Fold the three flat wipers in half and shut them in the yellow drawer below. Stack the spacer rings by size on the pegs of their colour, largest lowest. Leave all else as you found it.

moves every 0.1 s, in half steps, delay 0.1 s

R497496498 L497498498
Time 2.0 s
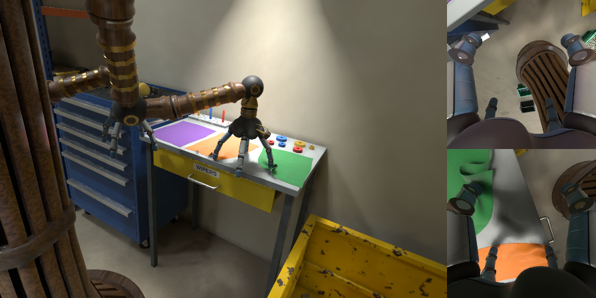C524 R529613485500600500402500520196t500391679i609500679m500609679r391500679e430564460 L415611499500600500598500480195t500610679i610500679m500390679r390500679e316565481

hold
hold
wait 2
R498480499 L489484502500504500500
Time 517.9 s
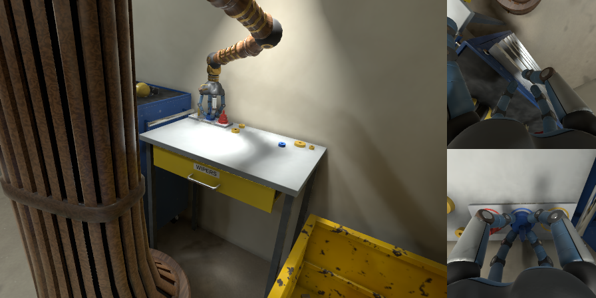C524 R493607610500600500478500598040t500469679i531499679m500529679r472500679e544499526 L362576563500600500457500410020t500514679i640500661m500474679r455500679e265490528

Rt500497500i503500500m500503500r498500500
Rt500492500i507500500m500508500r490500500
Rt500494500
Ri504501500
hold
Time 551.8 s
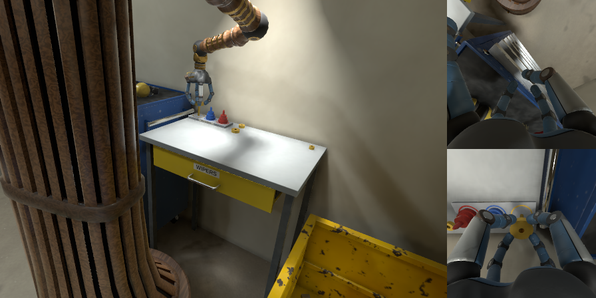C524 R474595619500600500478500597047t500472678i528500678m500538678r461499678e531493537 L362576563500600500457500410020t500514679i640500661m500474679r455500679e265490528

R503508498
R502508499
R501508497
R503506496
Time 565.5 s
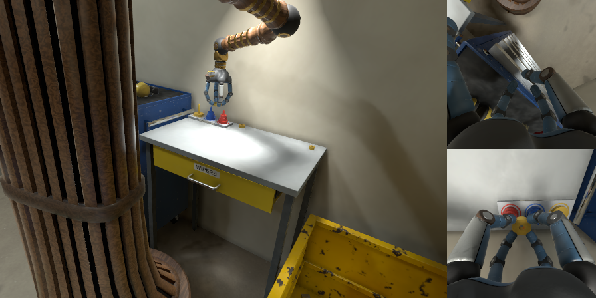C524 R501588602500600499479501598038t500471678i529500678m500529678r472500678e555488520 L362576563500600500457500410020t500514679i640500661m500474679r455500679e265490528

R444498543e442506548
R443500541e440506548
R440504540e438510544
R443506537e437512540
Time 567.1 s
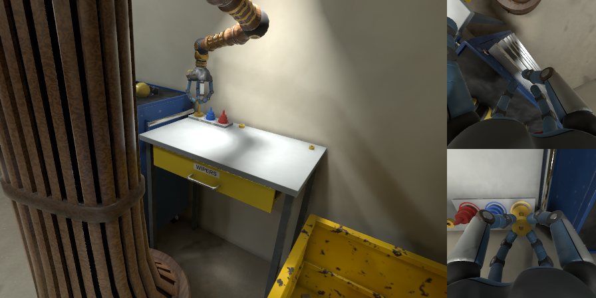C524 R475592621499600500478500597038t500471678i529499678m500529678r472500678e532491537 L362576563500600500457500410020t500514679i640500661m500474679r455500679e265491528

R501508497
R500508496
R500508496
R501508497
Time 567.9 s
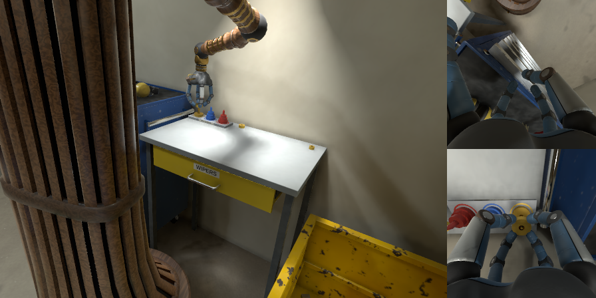C524 R475597621499600500478500597038t500471678i529499678m500529678r472500678e530494537 L362576563500600500457500410020t500514679i640500661m500474679r455500679e265491528

R501508497
R503508496
R503510496
R501510497
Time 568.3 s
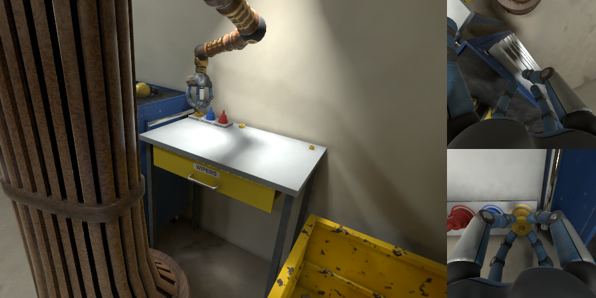C524 R475600621499600500478500597038t500471678i529499678m500529678r472500678e529496537 L362576563500600500457500410020t500514679i640500661m500474679r455500679e265491528

R501508497
R501508497e488500507
R501508497
R501506497
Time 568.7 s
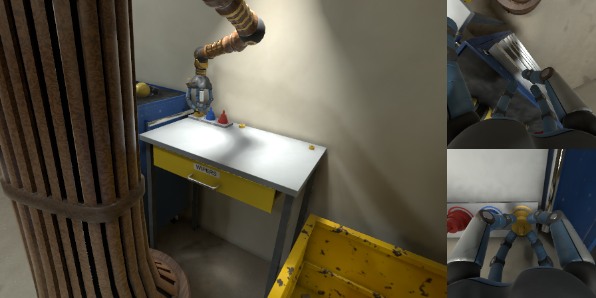C524 R475602621499600500478500597038t500471678i529499678m500529678r472500678e528497537 L362576563500600500457500410020t500514679i640500661m500474679r455500679e265490528

R501508497
R501508497
R501508497
R501508497
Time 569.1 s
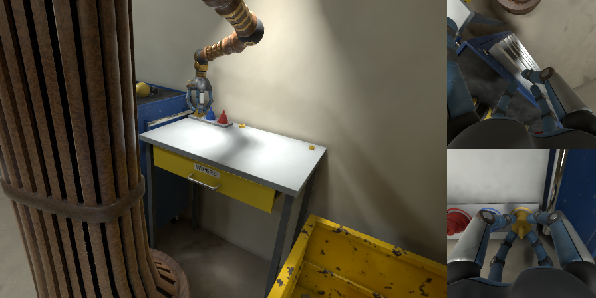C524 R475605621499600500478500597038t500471678i529499678m500529678r472500678e528498537 L362576563500600500457500410020t500514679i640500661m500474679r455500679e265490528

R501508497
Ri485501494m501487495r513500494
hold
hold
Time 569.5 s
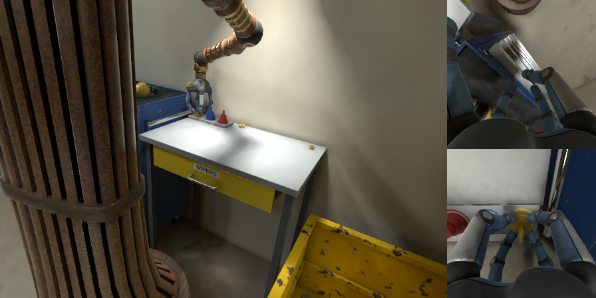C524 R475607621499600500478500597038t500471678i529500679m500529678r472500678e527499537 L362576563500600500457500410020t500514679i640500661m500474679r455500679e265490528

R503498496t500505498i492500497m501493497r507500497
Rt500499500i500499500m500500499r501500500
Ri501500500m500501500r499500500
Rt500498500i502500500m500501500r499500500
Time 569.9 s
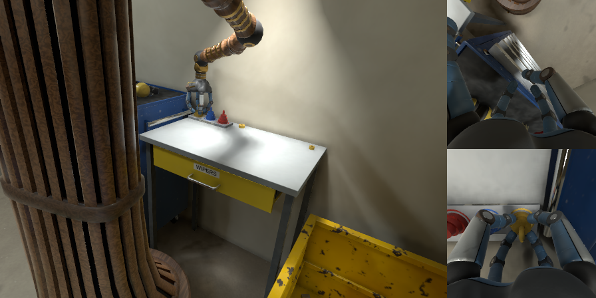C524 R475607621499600500478500597040t500471678i530500679m500530679r471500678e527499537 L362576563500600500457500410020t500514679i640500661m500474679r455500679e265490528

Rt500498499i502500499m500501499r498500499
Rt500497499i502500499m500502499r497500499
Rt500494500i507500499m500508499r493500500
Rt500494501i506500500m500507500r493500501
Rm500505501
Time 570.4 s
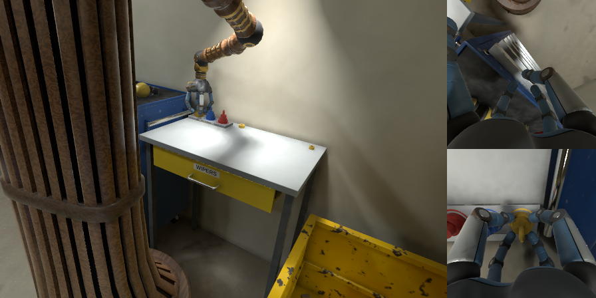C524 R475607621499600500478500597051t500465678i535500678m500535678r465500678e527499537 L362576563500600500457500410020t500514679i640500661m500474679r455500679e265490528

hold
hold
Rt500499500r499500500
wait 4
R501492497t500494500i507500500m500506500r494500500
R501482497t500488500i512500500m500512500r488500500
R501474497t500484500i517500500m500516500r484500500
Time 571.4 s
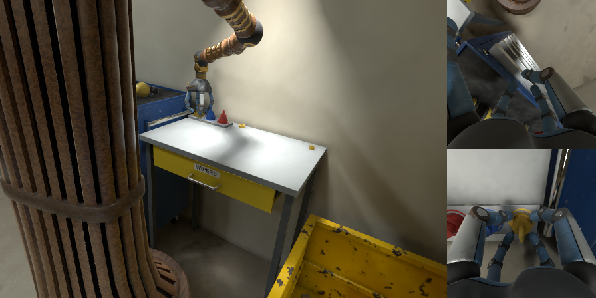C524 R475606621499600500478500597060t500460679i539500679m500540679r460500679e527499537 L362576563500600500457500410020t500514679i640500661m500474679r455500679e265490528

R501468497t500487500i514500500m500514500r486500500
R501458497
R503452498e507472505
R505456497
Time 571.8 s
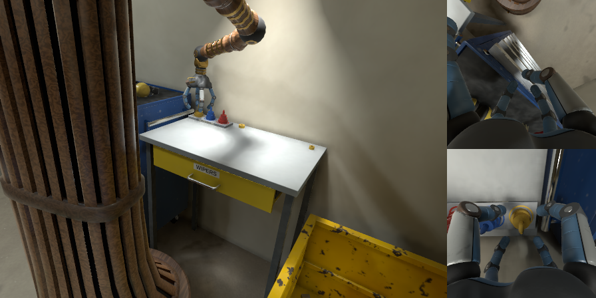C524 R475599621499600501478499597094t500443679i556500679m500556679r444500679e530496537 L362576563500600500457500410020t500514679i640500661m500474679r455500679e265490528

R506462494499500498500
R516464487
R531466478
R549478468e544486476
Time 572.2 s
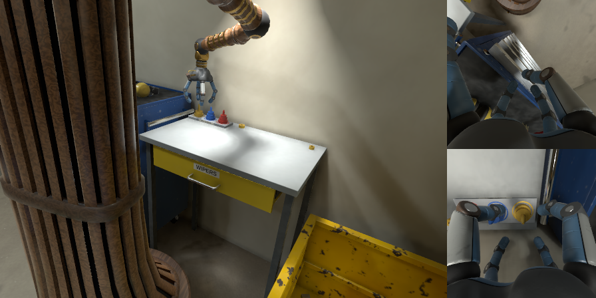C524 R477591620500600500478500597096t500442679i558500679m500558679r443500679e533491536 L362576563500600500457500410020t500514679i640500661m500474679r455500679e265490528

R559492462e547494469
R564500459e548500464
R563502458e547500462
R563500458e544498464
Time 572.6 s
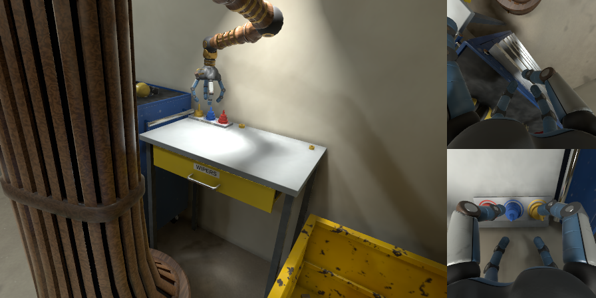C524 R489588613500600501478499597096t500442679i558500679m500558679r443500679e545488529 L362576563500600500457500410020t500514679i640500661m500474679r455500679e265491528

R564498459e543498462
R564500459e540500461
R564500459e539498460
R564500459e538496458
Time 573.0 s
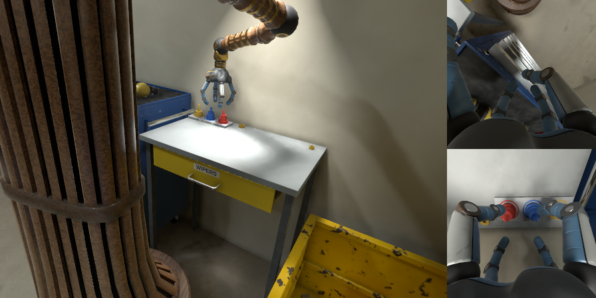C524 R502589604500600501478500597096t500442679i558500679m500558679r443500679e556487519 L362576563500600500457500410020t500514679i640500661m500474679r455500679e265491528

R564500459e536500457
R563502458e534498458
R562506459e531498457
R561516461e526506460
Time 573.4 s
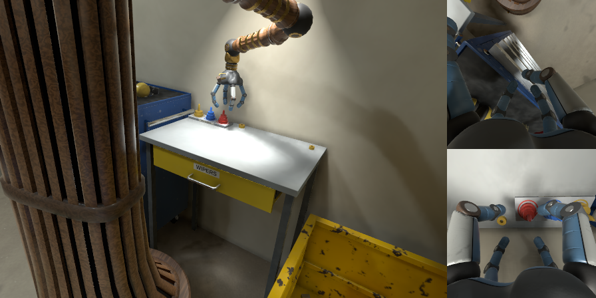C524 R516589596500600501477499597096t500442679i558500679m500558679r443500679e565486508 L362576563500600500457500410020t500514679i640500661m500474679r455500679e265491528

R557526463e521512463
R557534466e517516465
R554538470e513518470
R548544471
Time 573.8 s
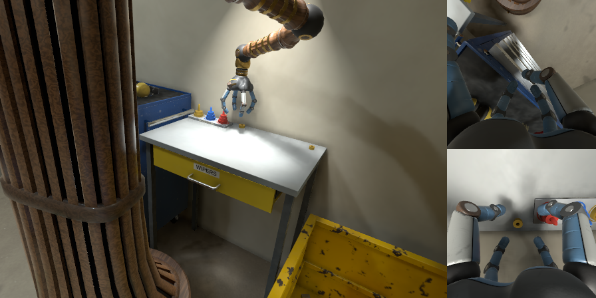C524 R529594588500600500478500597096t500442679i558500679m500558679r443500679e571488499 L362576563500600500457500410020t500514679i640500661m500474679r455500679e265490528

R542546472
R529540479
R518534488
R506526494
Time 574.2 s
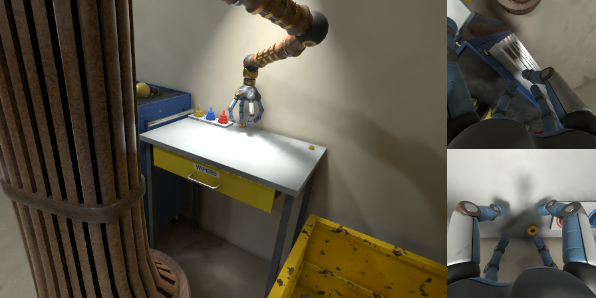C524 R538604583500600500478500597096t500442679i558500679m500558679r443500679e573493493 L362576563500600500457500410020t500514679i640500661m500474679r455500679e265491528

R501522497
R499516498e492506511
R499510498
hold
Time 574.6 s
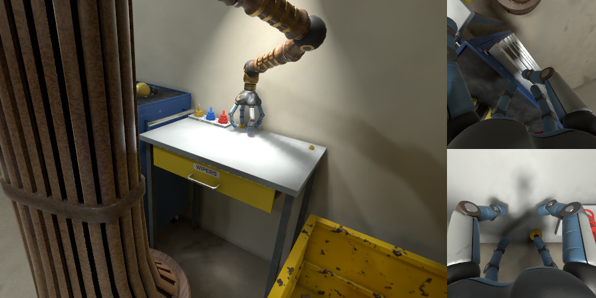C524 R539610582500600500478500597096t500442679i558500679m500558679r443500679e572496493 L362576563500600500457500410020t500514679i640500661m500474679r455500679e265491528

R501500497500502500500
hold
hold
R501502497
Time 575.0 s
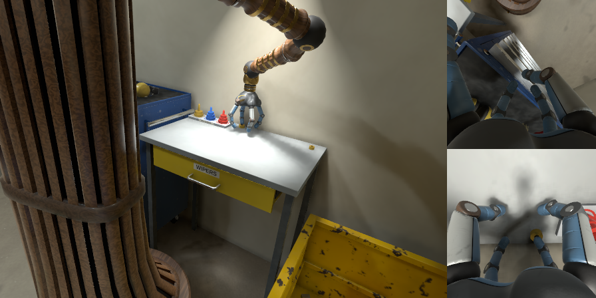C524 R539610582500600500478500598096t500442679i558500679m500558679r443500679e572496493 L362576563500600500457500410020t500514679i640500661m500474679r455500679e265491528

R501504497
R499504498
R499504498
R498504497
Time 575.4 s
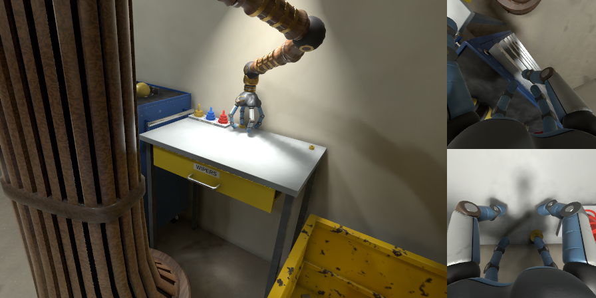C524 R539611582500600500478500598096t500442679i558500679m500558679r443500679e572496493 L362576563500600500457500410020t500514679i640500661m500474679r455500679e265491528

R500504496
R501502497500498500500
hold
R499500498500500500500
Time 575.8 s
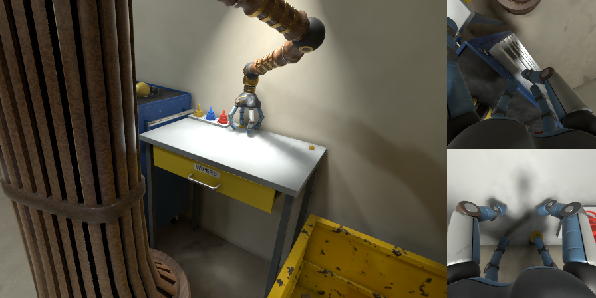C524 R539612582500600500478500598095t500442679i558500679m500557679r443500679e572497493 L362576563500600500457500410020t500514679i640500661m500474679r455500679e265491528

Rm501501500
hold
R499500494m501502500
R497500490
R495500487
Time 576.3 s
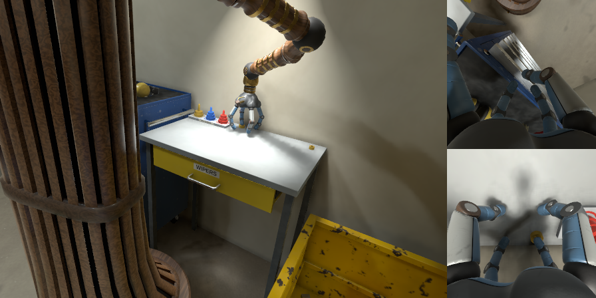C524 R539612582500600500478500598097t500442679i558500679m499558679r443500679e572497492 L362576563500600500457500410020t500514679i640500661m500474679r455500679e265491528

R494500485
R493500483
R493500483m502498500
R493500483
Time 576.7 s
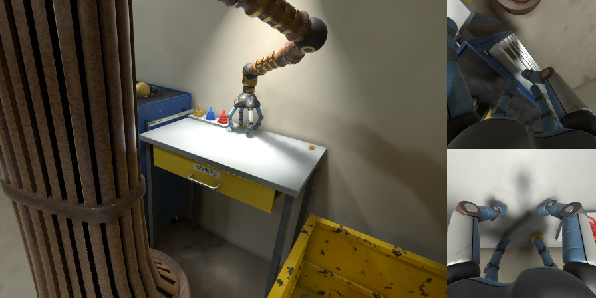C524 R538612579500600501478499598098t500442679i558500679m499560679r443500679e573497491 L362576563500600500457500410020t500514679i640500661m500474679r455500679e265491528

R493500483m503497500
R493500483
R494500485m502497500
R494500485
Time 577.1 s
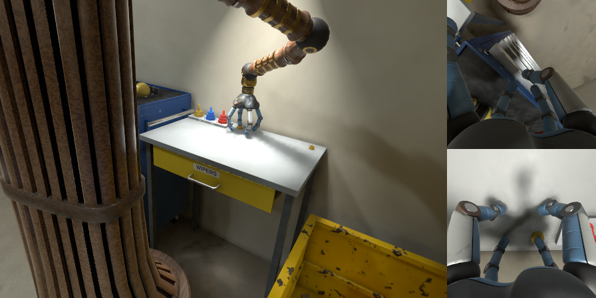C524 R536612576500600501478499598097t500442679i558500679m501559679r443500679e574497488 L362576563500600500457500410020t500514679i640500661m500474679r455500679e265491528

R493500483m501497500e501496502
R494500485
R496500489m501497501
Rm501497501
